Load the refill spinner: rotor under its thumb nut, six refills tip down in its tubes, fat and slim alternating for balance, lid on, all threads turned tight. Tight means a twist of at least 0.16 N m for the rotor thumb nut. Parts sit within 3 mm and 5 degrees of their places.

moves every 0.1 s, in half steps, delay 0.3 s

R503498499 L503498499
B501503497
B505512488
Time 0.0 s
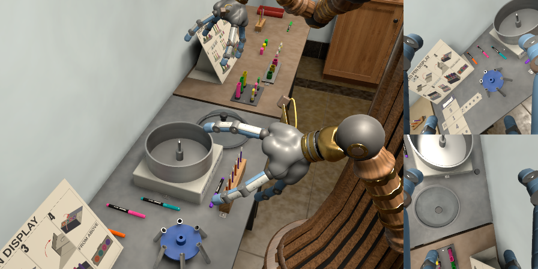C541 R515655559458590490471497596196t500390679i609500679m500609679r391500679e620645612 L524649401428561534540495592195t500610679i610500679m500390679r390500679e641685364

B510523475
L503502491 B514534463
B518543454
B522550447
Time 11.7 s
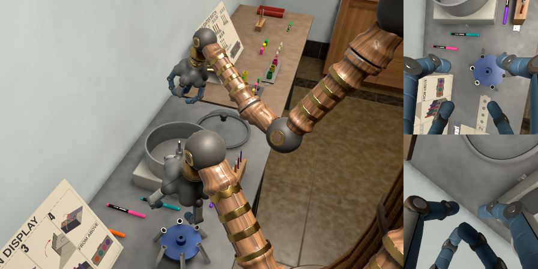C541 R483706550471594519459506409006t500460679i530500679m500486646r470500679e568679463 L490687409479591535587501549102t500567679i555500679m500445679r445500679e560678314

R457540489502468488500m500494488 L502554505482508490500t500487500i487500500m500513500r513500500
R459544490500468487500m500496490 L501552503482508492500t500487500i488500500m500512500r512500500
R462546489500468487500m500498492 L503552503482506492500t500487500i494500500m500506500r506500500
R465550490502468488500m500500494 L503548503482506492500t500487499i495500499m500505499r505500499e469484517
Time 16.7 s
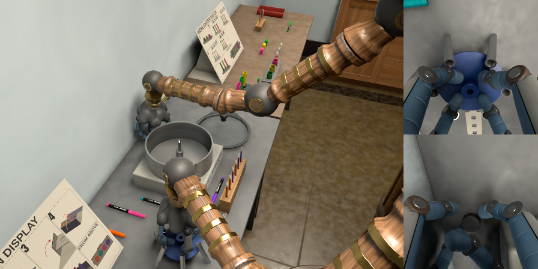C541 R454751542492599508528510405000t500460679i529500679m500475620r470500679e552665489 L490737410500600500593500536041t500531679i530500678m500470678r470500678e549674324

hold
Ri497500500r504500500
Rr504500500
Ri499500500
Ri498500500r504500500
hold
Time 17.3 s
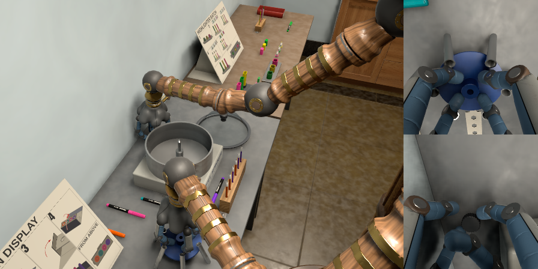C541 R454751542492599508528510405000t500460679i526500679m500475620r474500679e552665489 L490737410500600500593500536041t500531679i530500678m500470678r470500678e549674324

Rr504500500
hold
hold
Rr504500500
Lt500495500i496500500m500504500r504500500
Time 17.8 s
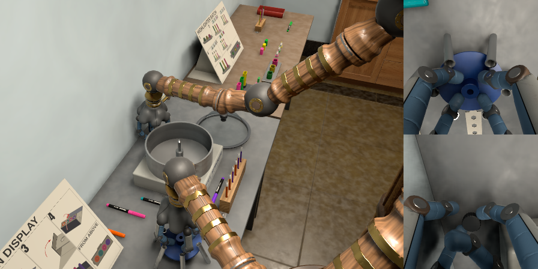C541 R454751542492599508528510405000t500460679i526500679m500475620r477500680e552665489 L490737410500600500593500536041t500531679i530500678m500470678r470500678e549674324

hold
Lt500495500
Lt500495500i496500500m500504500r504500500
Lt500495500i496500500m500504500r504500500
Lt500495500i496500500m500504500r504500500
Lt500500499i496500500m500499500r504500500
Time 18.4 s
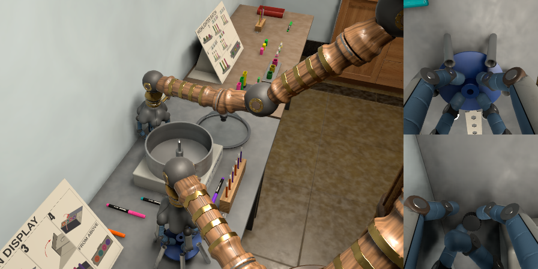C541 R454751542492599508528510405000t500460679i526500679m500475620r478500682e552665489 L490737410500600500593500536033t500526679i527500678m500473678r473500678e549674324

Lt500501500i501500500m500499500r502500500
Lt500495498i493500497m500508497r506500497
Lt500489495i486500493m500515493r513500493
Lt500487494i483500491m500517491r516500491
hold
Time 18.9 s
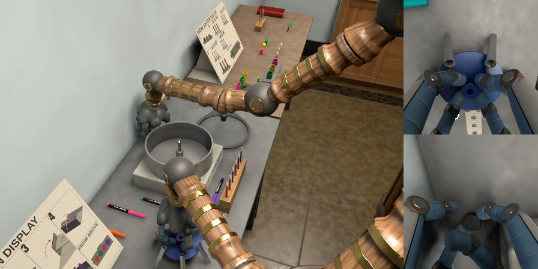C541 R454751542492599508528510405000t500460679i526500679m500475620r478500682e552665489 L490737410500600500593500536026t500522679i523500679m500476679r478500679e549674324

R503496499 L503492499m500516492
R503486499 L503482499
R504472499 L501460498500502500500t500487493i482500490m500518490r517500490e482486496
R508458501 L501432498500506500500e471478492
R518446504 L503408499500508500500e464474494
R530436511 L502398501500510500500r517499491e448460490
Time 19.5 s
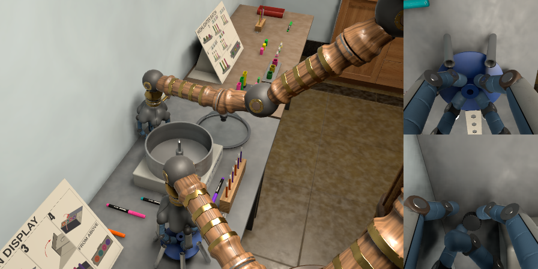C541 R454749542492599508528510405000t500460679i526500680m500475620r478500682e552665489 L490735410500600500593500536024t500521679i522500678m500477678r478500678e549674324

R539428516 L501396509500510500500e422430481
R542422519 L499396521500512500500e400402482
R546424520498496499500 L499404538500514500500e393386497
R552426522499488497500 L499418559501514498500e393378520
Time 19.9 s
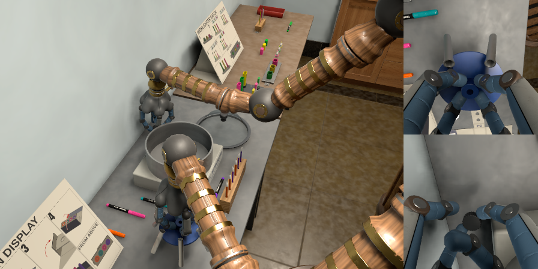C541 R459737544491599508528510405000t500460679i526500680m500475620r478500682e556668487 L490716411500600500595500530024t500521678i522500678m500477678r479500678e541668321

R555434524499480496500 L496436577501514498500e411392549
R555446524498474495500 L496454592501514498500e437428578
R552458520498470495500 L497470601501512498500e459460592
R548468519498468495500 L496486602502512501500e472474598
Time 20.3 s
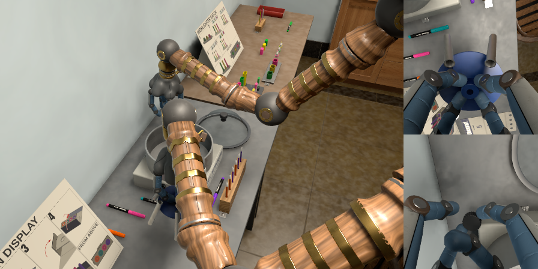C541 R469721548491599508534510407000t500460679i526500680m500475620r478500682e561672487 L489697421499600500598501520024t500521678i522500678m500477678r478500678e520646320

R545474516498468495500 L496494602502512501500e481476597
R543474515499468496500 L497496601502510501500e487476599
R538476511499470496500 L496494592501510503500e494478591
R533480509499476496500e510498527 L497494575501508503500e497482575
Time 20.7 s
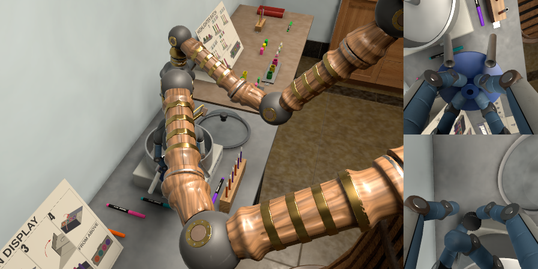C541 R479713553492600505555508417000t500460679i526500680m500475620r478500682e565674490 L488692443500600499599500511024t500521678i522500678m500477678r478500678e510634339

R527482507499480496500e521498543 L497496563502506501500e501482564
R523484506499482497500e531498557 L498496554504506501500e502484556
R512480508500486500500e532492566 L498496542e502488543
R506482506499492502500e532490571 L501496528501504503500
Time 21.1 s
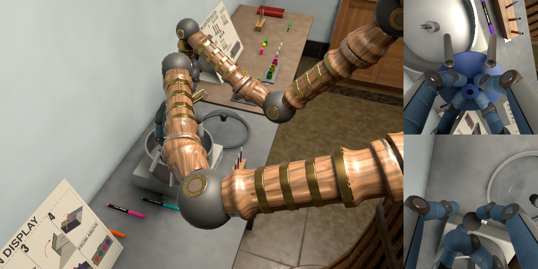C541 R487708556494600503571506430000t500460679i526500680m500475620r478500682e569675494 L487692462501600499600499504024t500521678i522500678m500477678r478500678e508629359

R512490502498494499500e537488570 L498496523
R522500497497492497500e540488563 L499496521502502501500
R520500498498492499500e528488546 L501494522502502501500i482499490m501519490r516500492
R515494501498492499500e516490533 L500494523
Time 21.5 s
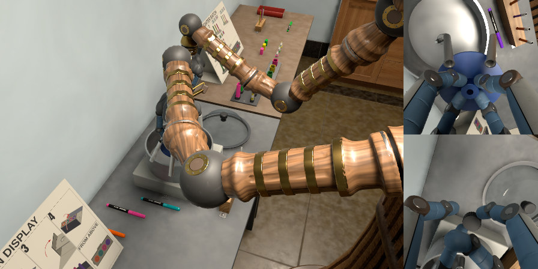C541 R489705558495600503577506437000t500460679i526500680m500475620r478500682e577675507 L487692471500600500600500501024t500521678i522500678m500477678r478500678e508627368

R512492502498492499500e509490529 L500496523499504502500
R514490503498490499500e513486534 L500496530
R523484508498484499500e530478553 L500498555502506501500
R534478512499476497500e540470567 L499502576502508501500
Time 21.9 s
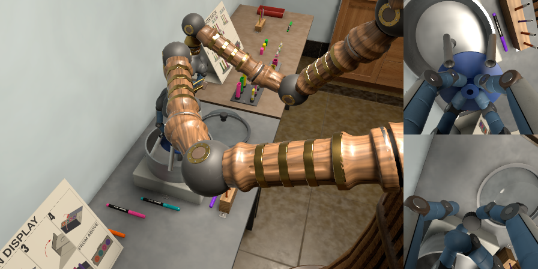C541 R493705558497600502581504442000t500460679i526500680m500475620r478500682e584674517 L486692477500600500600500499024t500521678i522500678m500477678r478500678e509625374

R538480513499474497500e539470564 L500516572502508501500e535492588
R535482510499478497500e532472554 L500532553501506503500
R524486504497484497500e518478538 L502536526
R515488501499490497500e507484523 L500526506
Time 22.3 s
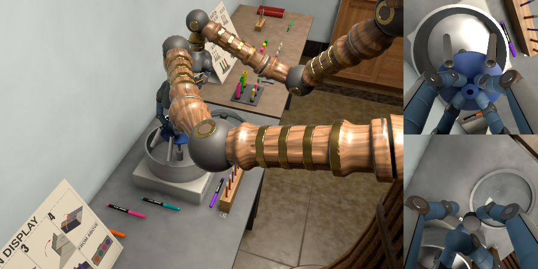C541 R498702560498600501589502454000t500460679i526500680m500475620r478500682e591670527 L485694490500600500600500494024t500521678i522500678m500477678r478500678e512621387

R507492498498494499500 L499514496502500501500
hold
hold
hold
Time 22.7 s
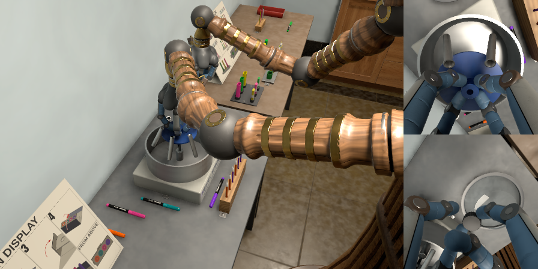C541 R503700562500600501593501464000t500460679i526500680m500475620r478500682e597667535 L485701496500600500600500492024t500521678i522500678m500477678r478500678e517623396

R503496499
hold
Lt500487493r516498492
R500494494 L504494495
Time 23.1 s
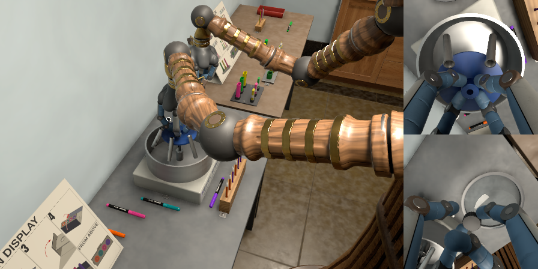C541 R503700562500600499594500465000t500460679i526500680m500475620r478500682e598666535 L485702496500600500600500492024t500521678i522500678m500477678r478500678e517623396

hold
hold
hold
L501502496498500499500
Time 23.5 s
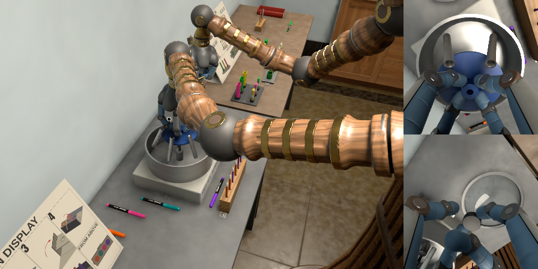C541 R503700561500600499594500465000t500460679i526500680m500475620r478500682e597666535 L485702496500600500600500492024t500521678i522500678m500477678r478500678e517623396

L501512496
L501520498
L503526499
L503532497499500502500
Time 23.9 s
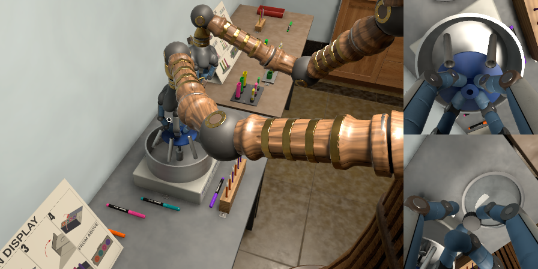C541 R503700561500600499594500465000t500460679i526500680m500475620r478500682e597666535 L485703496500600499600500492024t500521678i522500678m500477678r478500678e517624396

L502536494
L501536496
L503532497
L503524497
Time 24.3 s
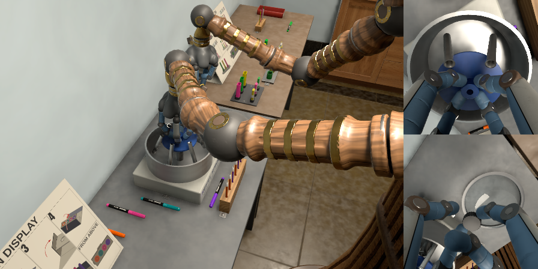C541 R503700561500600499594500465000t500460679i526500680m500475620r478500682e597666535 L485710496500600499600500492024t500521678i522500678m500477678r478500678e519626398

L503514497
hold
L501496496
Lr516500491
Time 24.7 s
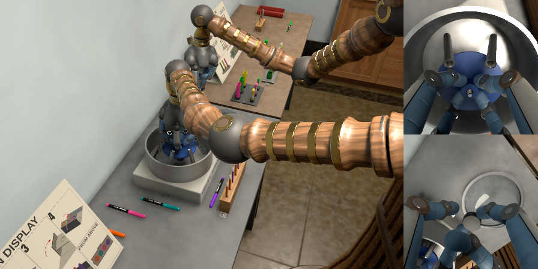C541 R503700561500600499594500465000t500460679i526500680m500475620r478500682e597666535 L485718496500600499600500492024t500521678i522500678m500477678r478500678e522629400

hold
L501498496t500490494i487499493m500515492r512500493
Lt500497498i495500498m500505498r504500498
L503498497t500501500i501500500m500499500r499500500
Lt500501500i501500500m500499500r499500500
Lt500502500i502500500m500498500r498500500
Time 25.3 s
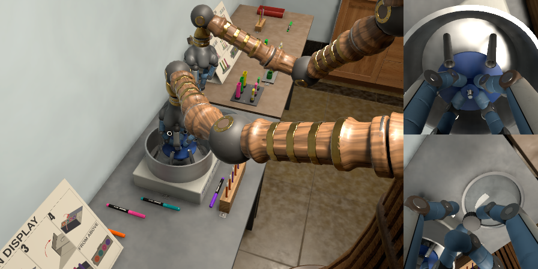C541 R503700561500600499594500465000t500460679i526500680m500475620r478500682e597666535 L485718496500600499600500492025t500521678i523500678m500476679r478500678e522629400

Lt500502500i502500500m500498500r498500500
Lt500503500i504500500m500496500r497500500
Lt500503500
Lm500497500
Li501500500m500499500
R501496496 L501496496
R499496485502498501500e502490513 L501486496
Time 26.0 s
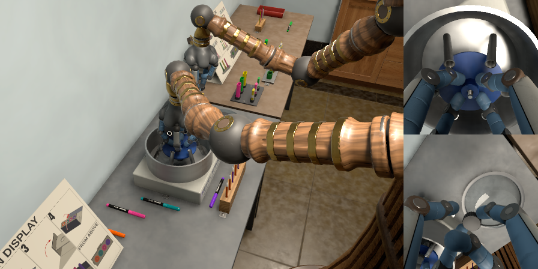C541 R503700561500600499594500465000t500460679i526500680m500475620r478500682e597666535 L485718496500600499600500492033t500525678i527500678m500472679r474500679e522629400

R495498471502496501500e505484521 L503470497t500501500m500501500
R488498445500492500500e503476529 L506448494502500507500r499500500e482480485
R481498421500486500500e497468533 L511432487502502513500t500501500
R479498414500484500500e492466535 L519440471502504518500
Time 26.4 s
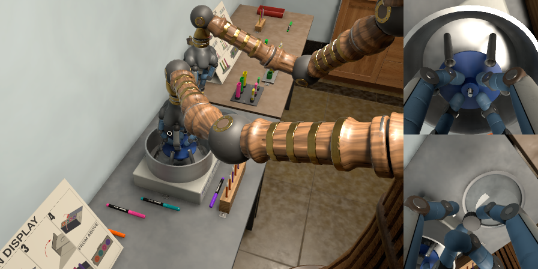C541 R502700559499600500594501466000t500460679i526500680m500475620r478500682e598666536 L485716496500600499600500492035t500526678i528500678m500471679r473500679e522629400

R479498414498486499500e484464533 L528458455503502520500
R477498414498486499500e478458533 L538474439504502525500
R477498409497484501500e471450534 L548488428504504525500
R477498403497484501500e460442535 L554498417502504524500
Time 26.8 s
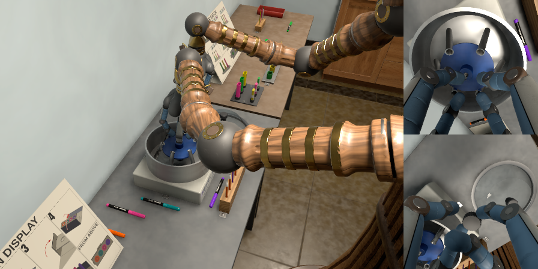C541 R498700544500600501597500475000t500460679i526500680m500475620r478500682e598660542 L487704492488599501599512491035t500527678i528500678m500472679r473500679e516627391

R476498400500484500500e448434533 L556502412502502524500
R472498397500482500500e436428526 L560504409502502524500
R471498395497482501500e430434514 L560504407502502526500
R474502400497484501500e436466490 L560504409502502526500
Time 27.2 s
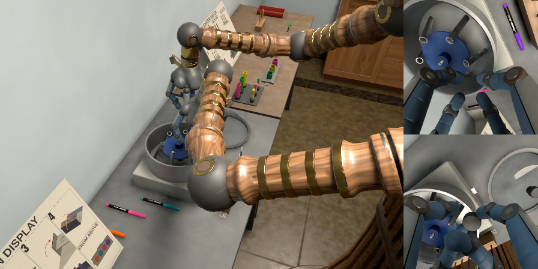C541 R492700524500600501599500486000t500460679i526500680m500475620r478500682e593650550 L496701476469595505594531489035t500527678i528500678m500472678r473500679e511632371

R479510414497486501500e446496473 L560506409500502523500
R482518436497490501500 L558508408500502523500
R490522463 L558510408500502525500e507512450
R498520482500498500500 L556512412500502523500e506508458
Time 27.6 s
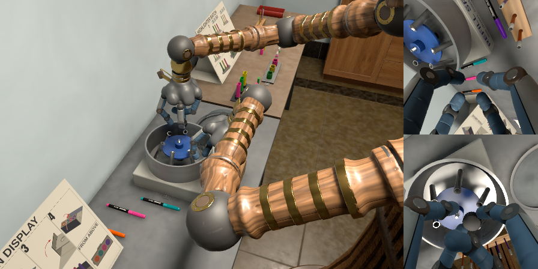C541 R486701502500600501600500499000t500460679i526500680m500475620r478500682e579638552 L509702457452587509586549489035t500527678i528500678m500472678r473500679e512638353

R502510494500498500500 L552514417501500522500e506506466
L544514429500500519500
R501498498499500502500 L530512451499500515500
L518508472499500508500
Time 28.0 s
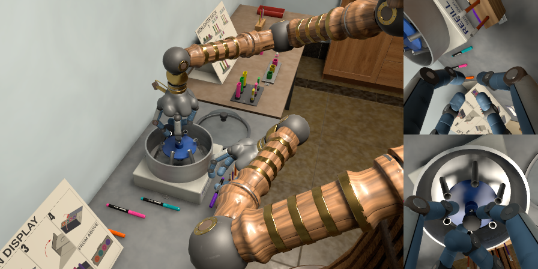C541 R484706495500600501600500503000t500460679i526500680m500475620r478500682e574639548 L520704437437577512576564488035t500527678i528500678m500472678r473500679e513640341

L508504488
hold
hold
hold
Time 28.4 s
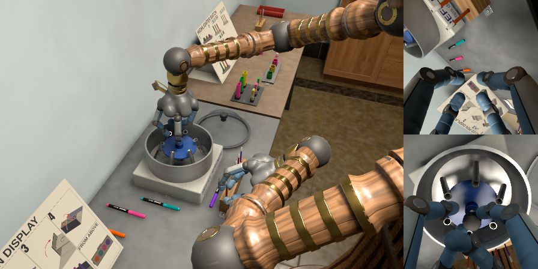C541 R484706495500600501600500503000t500460679i526500680m500475620r478500682e574640548 L526706428431571513570571489035t500527678i528500678m500472678r473500679e514642337

hold
hold
R503498497
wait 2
R503498499 Lt500495501i496500500m500496500r504500500
Lt500494499
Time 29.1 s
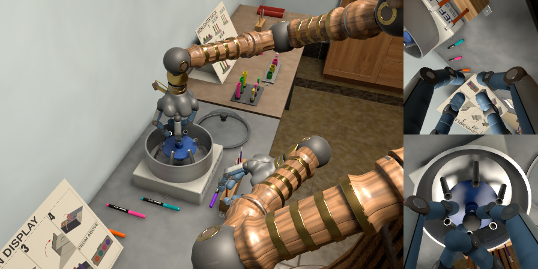C541 R484706495500600501600500503000t500460679i526500680m500475620r478500682e574640548 L525706428431571512570570488035t500527678i528500678m500472678r473500679e514642337

Lt500489496m500492503
Lt500485492i496500500m500492503r504500500
Lt500486491i496500500m500492503r504500500
Lt500487492m500492502
Lt500489493i496500500m500492502r504500500
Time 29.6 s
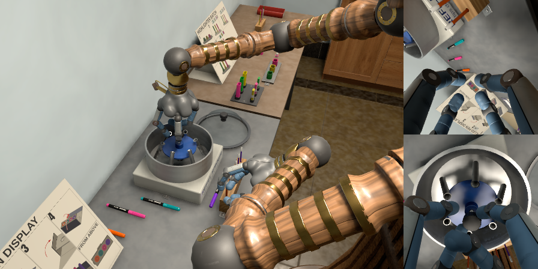C541 R484706496500600501600500503000t500460679i526500680m500475620r478500682e575640548 L525706429431571512570570488033t500521678i524500678m500468679r476500679e514642337

Lt500491495i496500500m500491502r504500500
Lt500491495m500491502
Lt500491494i498500500m500491502
Lt500490490m500491501
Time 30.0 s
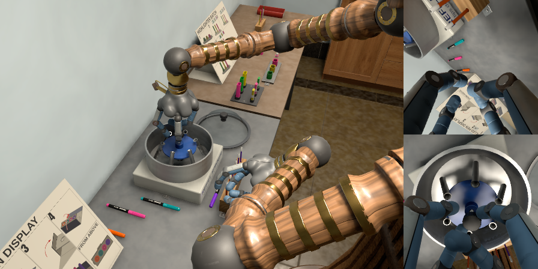C541 R484706496500600501600500503000t500460679i526500680m500475620r478500682e575640548 L525706429431571512570570488026t500504667i520500679m500459682r480500679e514642337

Lt500490492m500491501
Lt500490492m500492501
R501500498498500499500 Lt500491491m500492501
R503504499496500501500 Lt500491491m500493500
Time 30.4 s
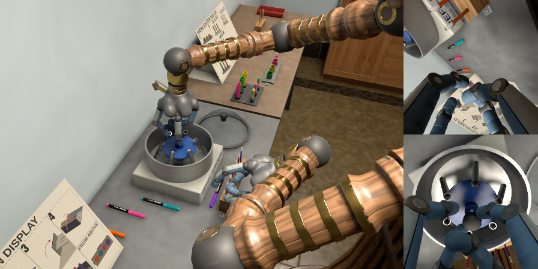C541 R484706496500600501600500503000t500460679i526500680m500475620r478500682e575640548 L525706429431571512570570488024t500492660i518500679m500448685r483500679e514642337

R503508499493500502500 Lt500492491m500494500
R503510499491500501500 Lt500492490m500494499
R503512499494500500500 Lt500493491m500494500
R503514499 Lt500495492m500494499
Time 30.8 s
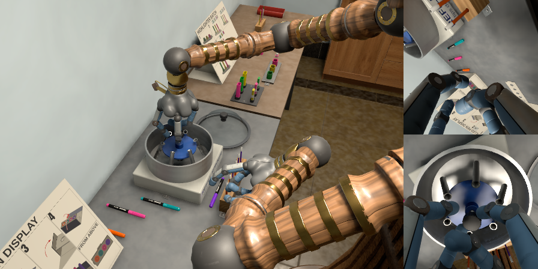C541 R484707496500600499600500503000t500460679i526500680m500475620r478500682e575641548 L525706428431571512570570488021t500480648i517500679m500439686r483500679e514642337

R503512497 Lt500497493m500493499
R503508497 Lm500494499
R503504499 Lm500493499
Lm500493499
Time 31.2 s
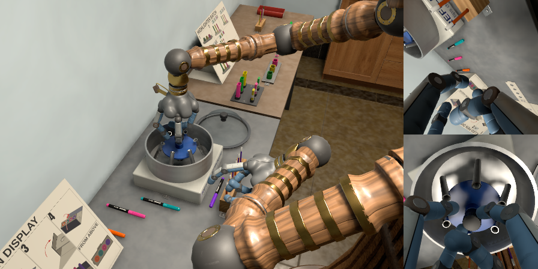C541 R484710496499600494600501503000t500460679i526500680m500475620r478500682e577643548 L526706429431571512570570488019t500471637i517500679m500432685r483500679e514642337

Lt500500501m500493499
R501500498 Lm500493499
Ri504500500r496500500 Lt500499500m500493499
Lt500500499m500493499
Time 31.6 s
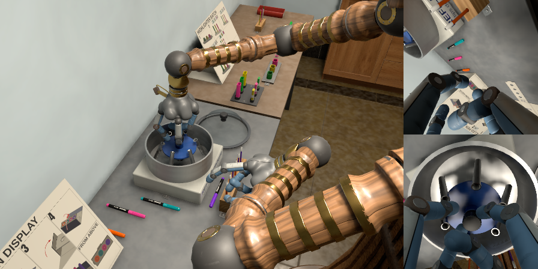C541 R484711496499600494600501503000t500460679i527500680m500475620r479500681e578643548 L525706428431571512570570488025t500469633i517500679m500424684r483500679e514642337

Lm500494499
Rr496500500 Lm500494499
Rr496500500 L503498497m500494498
Ri500500499 Lm500495498
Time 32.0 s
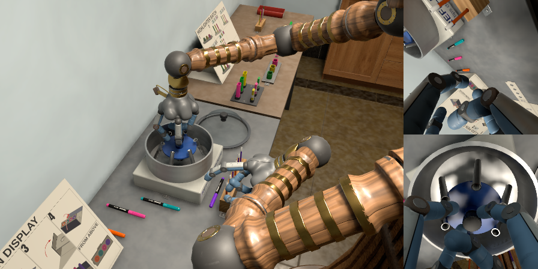C541 R484712496499600494600501503000t500460679i529500679m500475620r477500681e578643547 L525706429431571512570570488033t500469633i517500679m500416683r483500679e514642337

Rr496500500 Lm500495498
Rr496500499 Lm500494498
Rr496500500 Lm500494498
Rr497500499 Lm500496499
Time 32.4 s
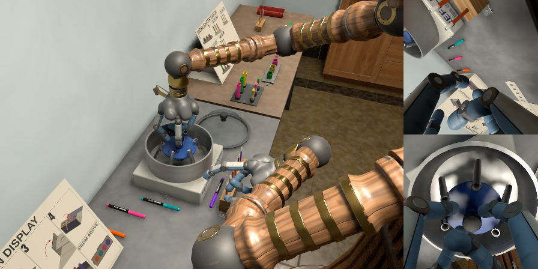C541 R484712496499600494600501503000t500460679i530500679m500475620r473500681e578643547 L526706428431571512570570488040t500470633i517500679m500410681r483500679e514642337

Rr500500499
Lt500500502
Rr502500499
R503496497r501500499 Lt500499500
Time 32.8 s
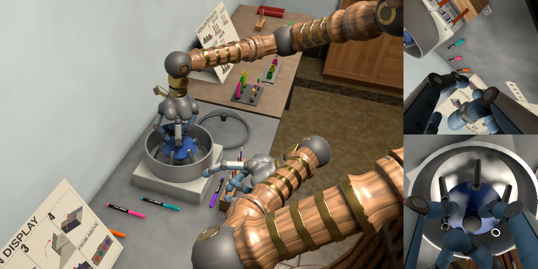C541 R484712496499600494600501503000t500460679i530500679m500475620r469500681e578643548 L526706428431571512570570488046t500469632i517500679m500404679r483500679e514642337

R503490497 Lt500500499
R503482499500498500500
R501474498502492501500
R503472499504486499500
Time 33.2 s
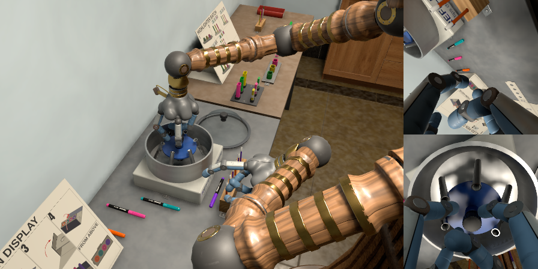C541 R484712496499600494600501503000t500460679i530500679m500475620r470500679e578643548 L526706428431571512570570488047t500469634i517500679m500403679r483500679e514642337

R503474499504484499500
R503478499506484500500
R503484497504486499500
R501490496503490499500
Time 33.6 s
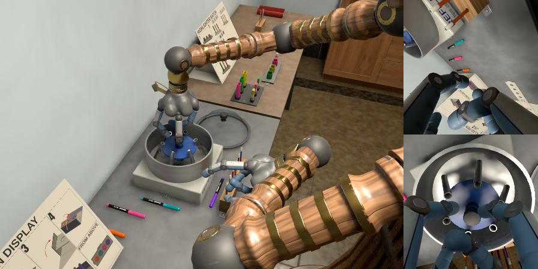C541 R485707496500600496600501509000t500460679i530500679m500475620r470500679e576640549 L526706428431571512570570488047t500470633i517500679m500403679r483500679e514642337

R501494498502496501500
hold
hold
hold
